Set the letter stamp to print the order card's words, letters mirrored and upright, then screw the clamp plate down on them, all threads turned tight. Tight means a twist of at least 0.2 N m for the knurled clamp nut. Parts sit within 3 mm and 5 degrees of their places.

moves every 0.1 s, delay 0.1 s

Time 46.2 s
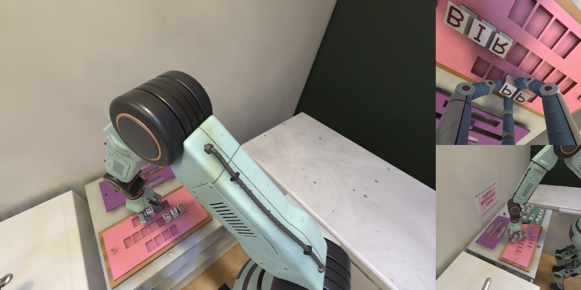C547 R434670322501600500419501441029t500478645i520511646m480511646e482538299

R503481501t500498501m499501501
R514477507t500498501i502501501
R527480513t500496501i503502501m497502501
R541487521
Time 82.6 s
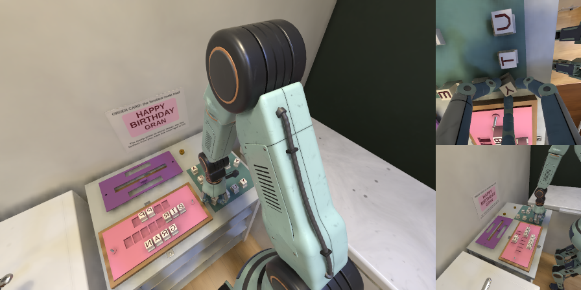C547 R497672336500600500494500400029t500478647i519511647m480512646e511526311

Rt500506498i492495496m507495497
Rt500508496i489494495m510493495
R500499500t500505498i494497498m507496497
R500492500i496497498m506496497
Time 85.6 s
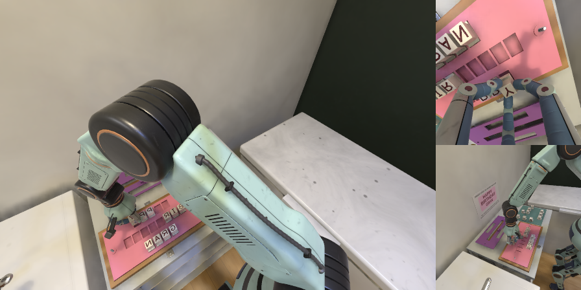C547 R422665313500600500410500543024t500480646i515509646m482510646e478539293

R501504500499501499500
R502508500498501499500
R501509501498501499500
R500506501
R500506500
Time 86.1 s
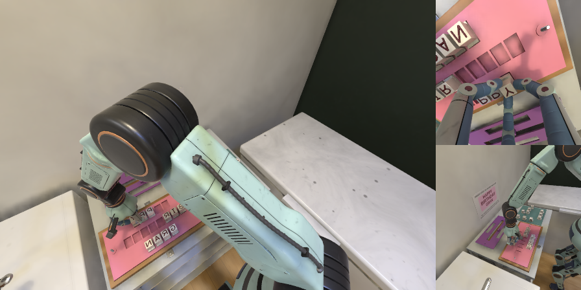C547 R422667313501600498410502544024t500480646i515509646m482510646e477540294

R500506500
R500504500
R500501500
hold
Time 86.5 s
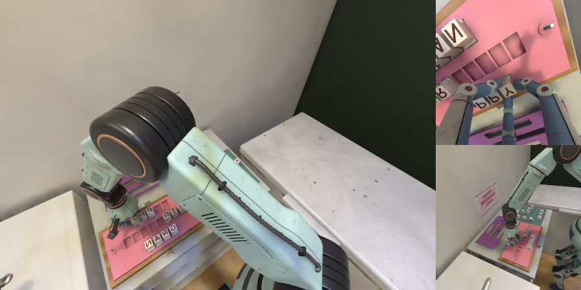C547 R422670314501600498410502544024t500480646i515509646m482510646e476542295

hold
Rt500504499i497498499m505496498
Rt500501499i499499499m502499499
Rt500499500i501501500m499501500
Rt500497500i503502500m497502500
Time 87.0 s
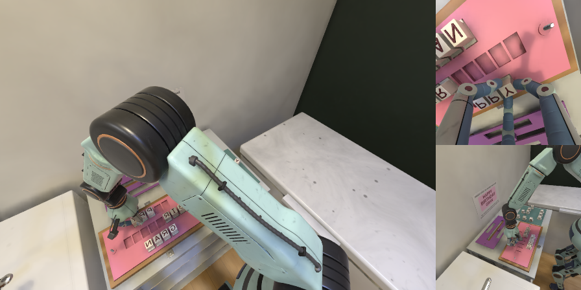C547 R422670313501600498410502544024t500479646i516509646m482511646e476542295

Rt500497500
hold
Ri503502500
Rt500499500i503502500
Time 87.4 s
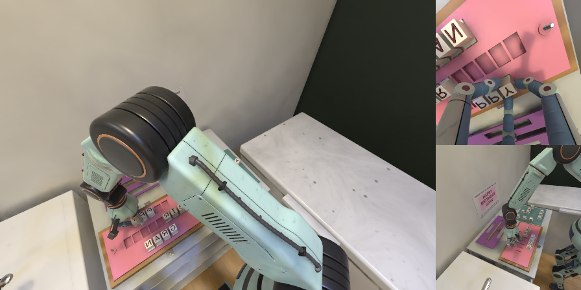C547 R422670313501600498410502544031t500476646i518511646m479512646e476542295

hold
Ri502501501
Rm499500501
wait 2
R500492500
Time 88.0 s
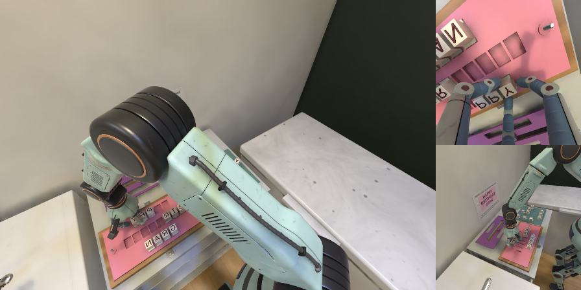C547 R422670313501600498410502544035t500475646i522513647m478513647e476542295

R501483501500499500500
R508478509500495500500
R516479519500490500500t500498500i502501500m499501500
R526486531500485500500
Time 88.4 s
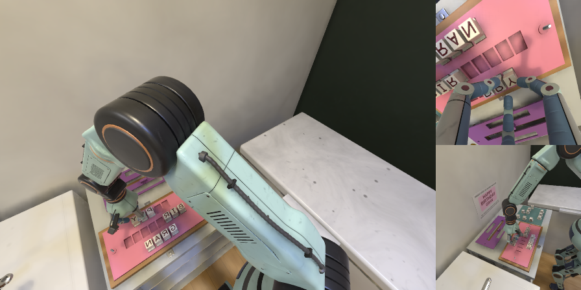C547 R424663316501600498408502539035t500475646i522513647m478513647e480538295

R534494540500480500500
R538499545500478500500
R538500547501477500500
R539501547501476500500
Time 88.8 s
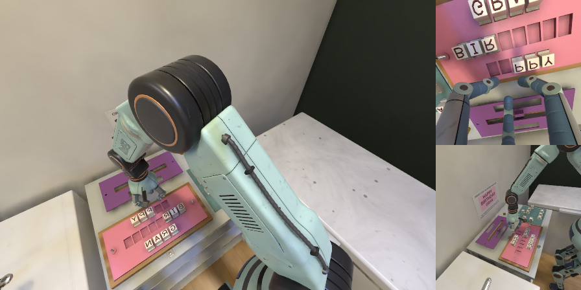C547 R439660334501600498401501511038t500473646i524514647m477514647e488534301

R538500545501476500500
R538500546501477500500
R538500545501477500500
R537500544501477500500
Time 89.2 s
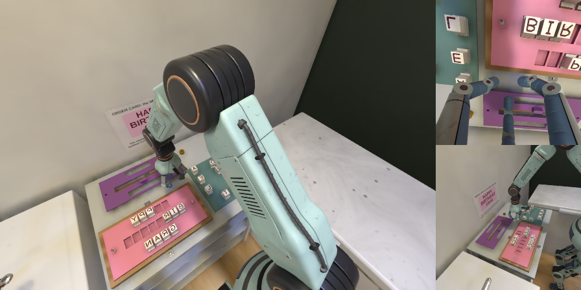C547 R456660354500600499403499476038t500473646i524514647m477514647e497534310

R535501542501478499500
R530505536501482499500
R522509527501486500500
R513511517501491500500
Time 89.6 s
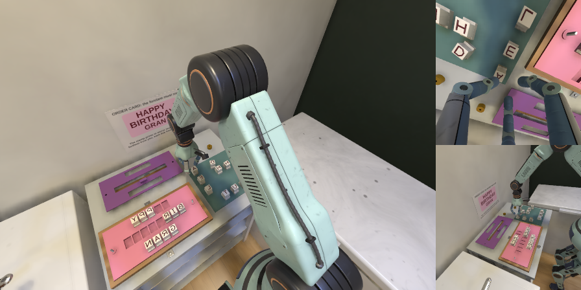C547 R470662370500600499414499448038t500473646i524514647m477514647e503536318

R506511507
R502507502
R500503500
hold
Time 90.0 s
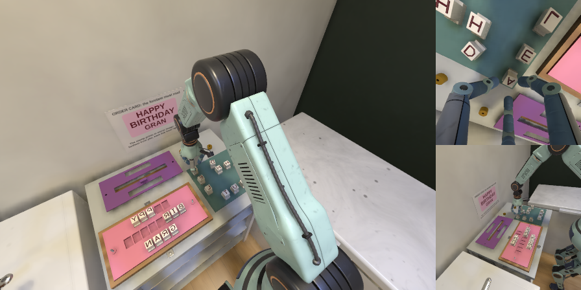C547 R473665374500600500417500444038t500473646i524514647m477514647e504539322

hold
R500500500500499500500
hold
hold
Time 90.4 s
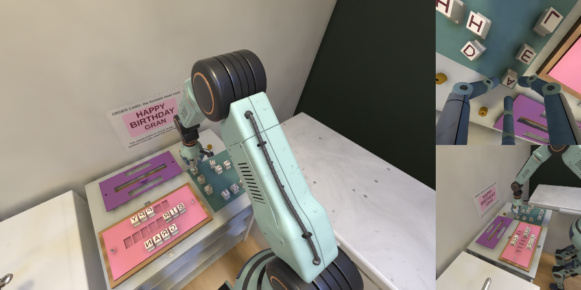C547 R472665374500600500418500443038t500473646i524514647m477514647e504539322

R499508499
R499515498t500505500i495497500m505497500
R499517498
R500514499m505497500
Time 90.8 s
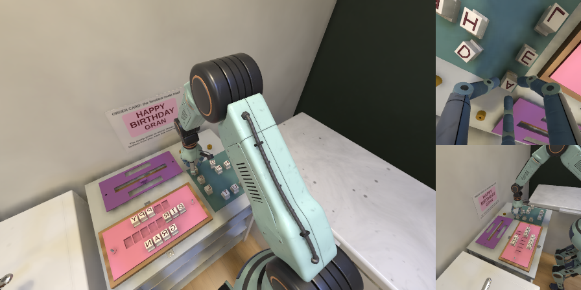C547 R472669373500600500418500443034t500475646i522513647m479512647e503541323

R500509499i498499499m503498499
Rt500504498i494497497m507496497
Rt500507497i490494495m510494495
Rt500508497i489494495m511494495
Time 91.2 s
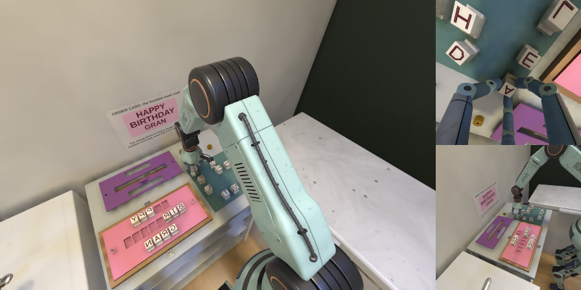C547 R472672373500600500418500443025t500480646i519510646m482509646e502543325

R500498500t500506498
R500491500
R500482500
R498471497i490496496
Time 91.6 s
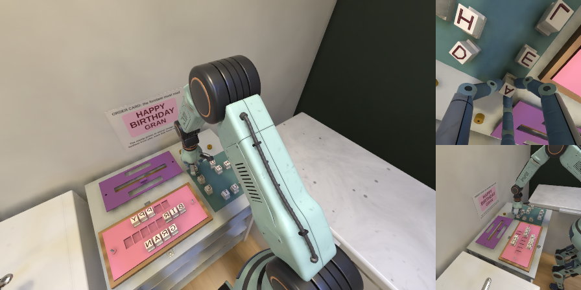C547 R472670373500600500418500443024t500481645i518509645m483509646e502542324

R494465490
R485471477
R475481464
R469492455
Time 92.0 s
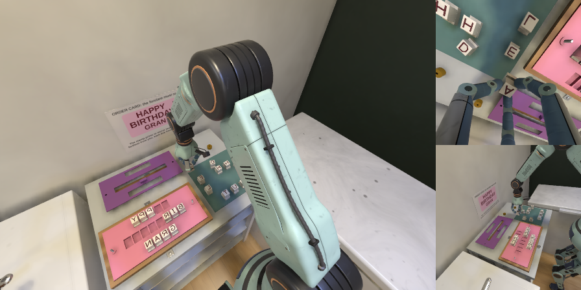C547 R467657366500600500418500443024t500481645i518510646m483509646e504534316

R466498450
R466500449499501500500
R467500450m511496495
R468501452
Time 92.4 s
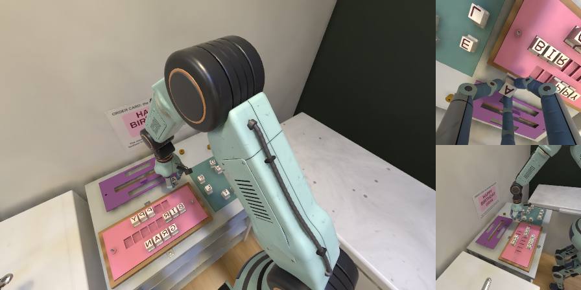C547 R453656345500600500417501444024t500481645i518510646m483509646e499530306

R471504456
R478512468
R486519480
R493520491
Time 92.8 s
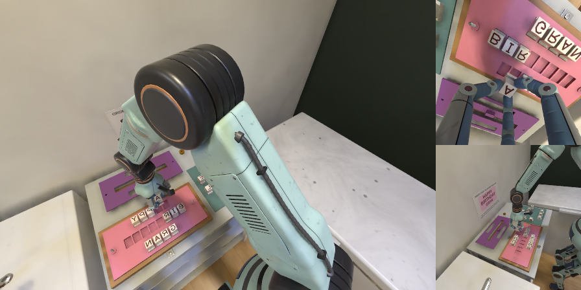C547 R442659328501600500417501444023t500481645i518510646m483509646e492530299

R498516498
R500508500
hold
hold
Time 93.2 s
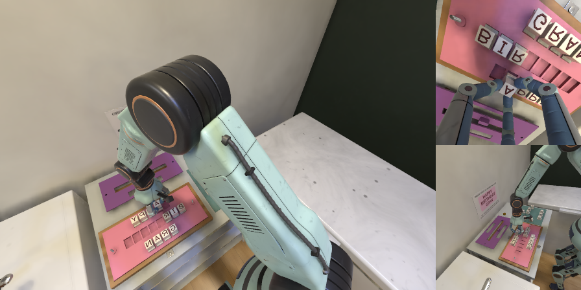C547 R441665327500600500417500444023t500481645i518510646m483509646e488534300

hold
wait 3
R499505499500498500500i489497496m511497496
R497509499500497500500
R498509499500498500500
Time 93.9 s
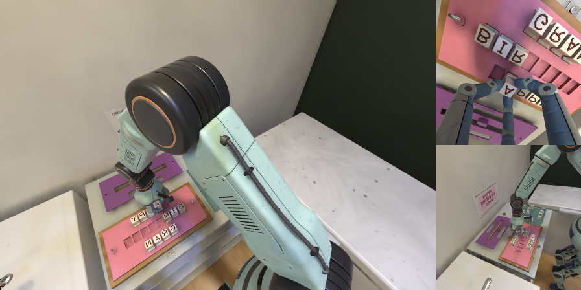C547 R441666326500600500418500442024t500481645i518510646m483509646e487534300

R499507500
R500506500
R500506500
hold
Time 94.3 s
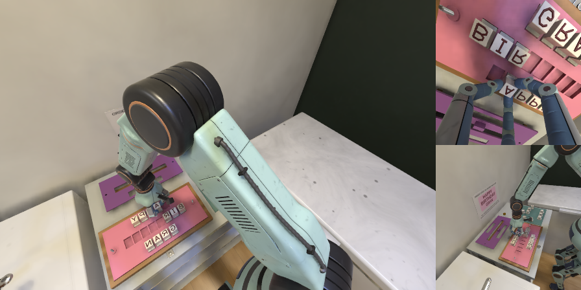C547 R440669326500600500419500441024t500481645i518510646m483510646e486536301

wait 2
Rt500503498i491497496m509497496
Rt500501500i497499499m503499499
Rt500499500i501501500m499501500
Rt500497500i503502500m497502500
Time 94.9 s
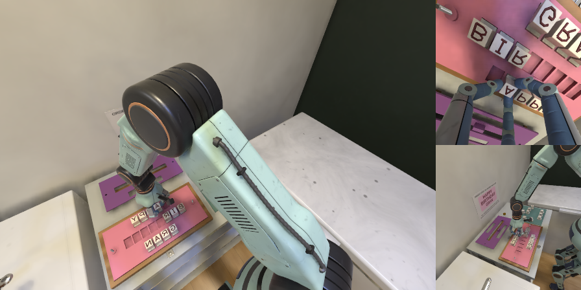C547 R440670326500600500419500441025t500481645i519510646m482510646e485537301

Rt500497500
Rt500498500
Rt500499500m498501500
Rt500498501m498501500
hold
Rt500498501m499501500
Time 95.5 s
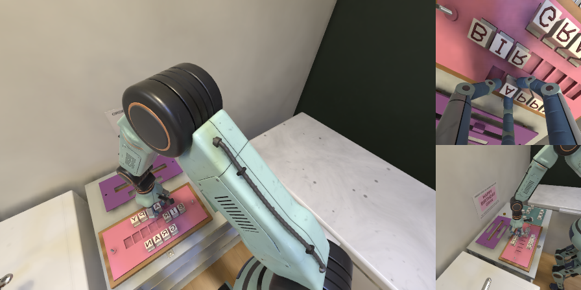C547 R440670326500600500419500441032t500477646i521512646m479512646e485537301

hold
R500499500t500499500
R500492500t500499500
R502484501
R509478506
R517478514
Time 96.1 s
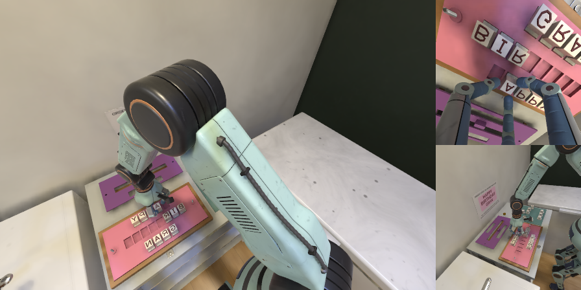C547 R441667326500600500419500441034t500475646i521512646m478513646e487534300

R530485524
R540494532
R545499536
R546500536500501499500
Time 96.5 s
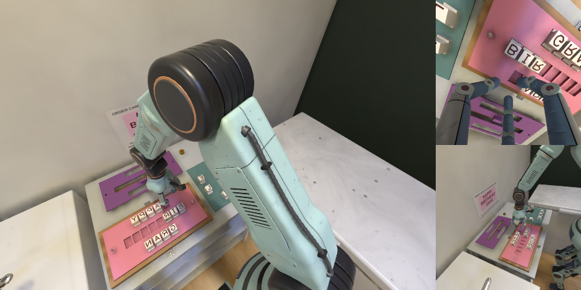C547 R452660336500600500419500441034t500475646i521512646m478513646e496529303

R547500536
R547500536501501500500
R546500536
R547500537
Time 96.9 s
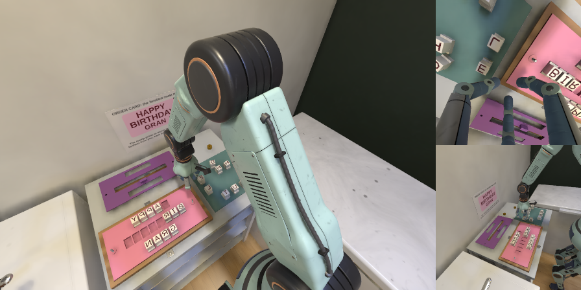C547 R473660352499600500418499442034t500475646i521512646m478513646e506528310

R546500536500501499500
R545500535
R546500535
R542501533
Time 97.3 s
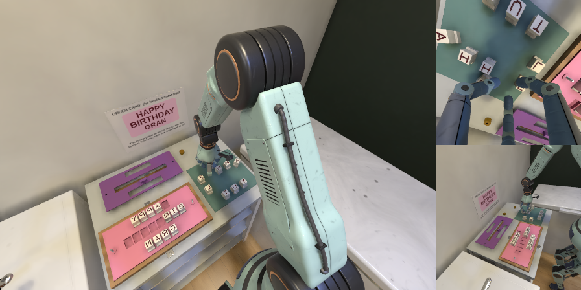C547 R493660367499600499418499443034t500475646i521512646m478513646e515529317

R534505528
R526510521
R515512512501501499500
R507511505
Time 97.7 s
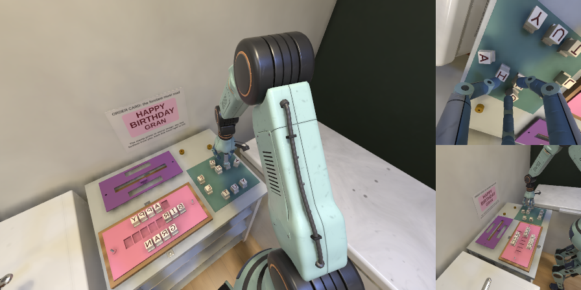C547 R508662379499600499418499443034t500475646i521512646m478513646e522533324

R502507501
hold
hold
hold
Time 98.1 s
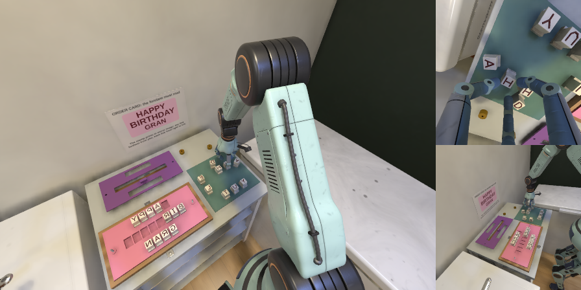C547 R510665381500600500417500444034t500475646i521512646m478513646e522535326

hold
R500508500
R500515500
R500515501
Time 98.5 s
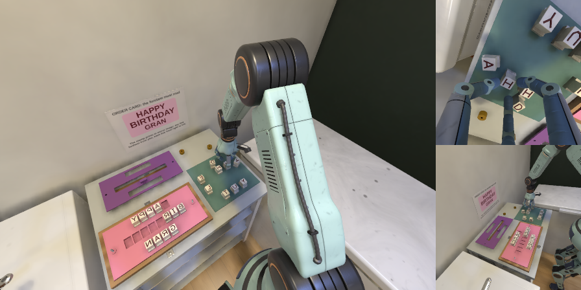C547 R510668381500600500417500444034t500475646i521512646m478513646e522536327

R500510500t500504500i497498500m504498500
R500507500
R500505500t500504500m504498500
Rt500501500
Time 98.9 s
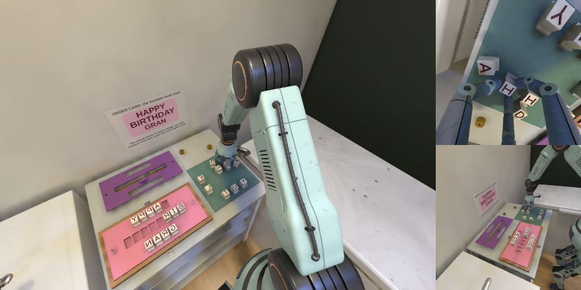C547 R510672381500600500417500444028t500478646i519511646m481511647e521539330

R500501500t500503498i495498498m505497497
Rt500506497i491495496m509495495
Rt500507497i490495495m510494495
R500498500i491495496m509495496
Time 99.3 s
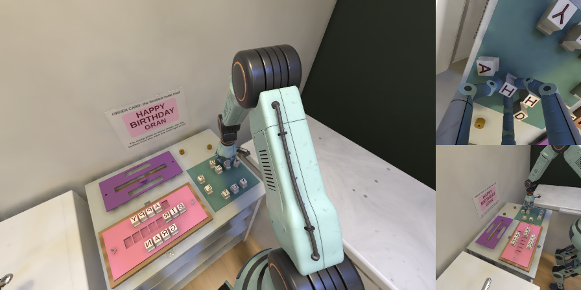C547 R510672381500600500417500444024t500480645i518510646m482510645e521539330

R500491500i491496496
R499482499m509496496
R497471497
R492465493
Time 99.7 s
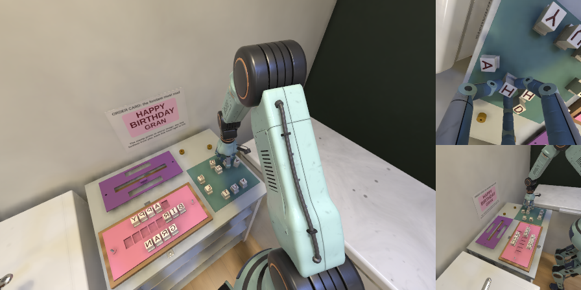C547 R510667381500600500417500444024t500481645i518510645m482510645e521537328

R480471484
R467482474
R457492467
R454497464
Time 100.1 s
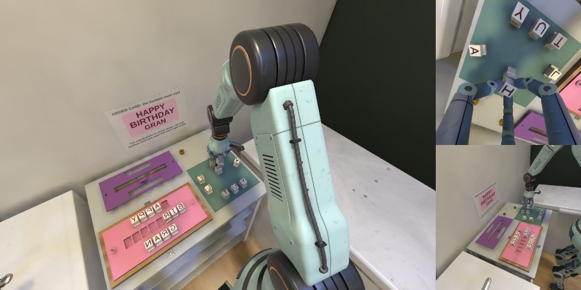C547 R499656372500600501417501444024t500481645i518510645m482510645e519529318

R453499463499499501500
R453500462
R452500462
R452500462
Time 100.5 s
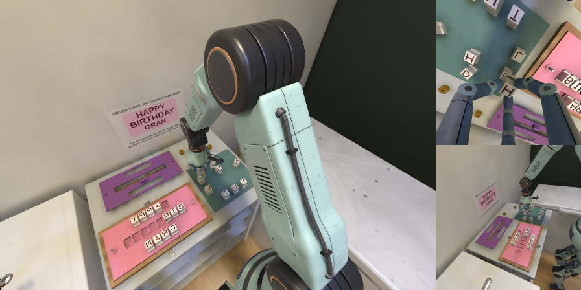C547 R479656356500600500418500443024t500481645i518510645m483510645e511526310

R453500463
R454500464
R456502466
R460505468
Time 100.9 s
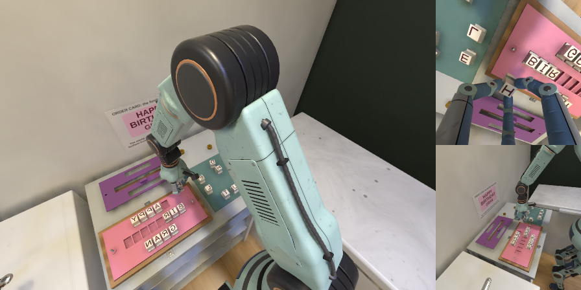C547 R458656340500600500418500443024t500481645i518510645m483510645e502526303

R471512477
R481519486
R491520494
R497515499
